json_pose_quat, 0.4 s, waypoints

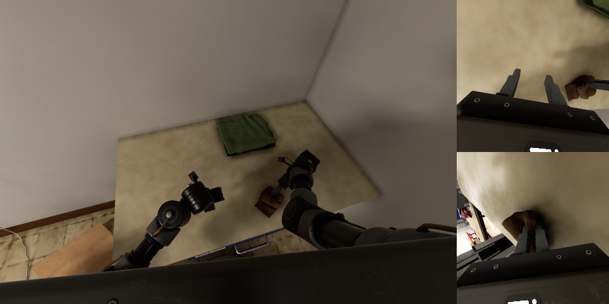R 438 -240 824, -30 59 -75, 50 -57 -65, 11. L 403 31 911, 34 -16 -93, 13 -97 22, 51. Base. Head -5 55. Camera 121 -6 1630, 57 -5 -82, -9 -100 0
{"right": {"position": [0.438, -0.240, 0.824], "rotation": [0.351, -0.885, -0.303, 0.047], "gripper": 0.011}, "left": {"position": [0.403, 0.031, 0.911], "rotation": [0.096, 0.978, 0.085, 0.164], "gripper": 0.051}, "base": [0.000, 0.000, 0.000], "head": [-0.089, 0.961]}

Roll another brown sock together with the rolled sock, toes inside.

{"right": {"position": [0.436, -0.237, 0.832], "rotation": [0.302, -0.898, -0.318, 0.026], "gripper": 0.005}, "left": {"position": [0.404, 0.031, 0.911]}}
